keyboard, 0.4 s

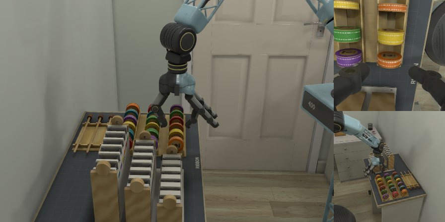R 31 617 1169, -1 100 0, 100 1 -3, 56, tips 0 -41 176, 30 123 159, 0 39 178, -30 123 159. Base. Camera 727, 0 44 90, 100 0 0

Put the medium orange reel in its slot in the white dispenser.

> d3 f14 w2
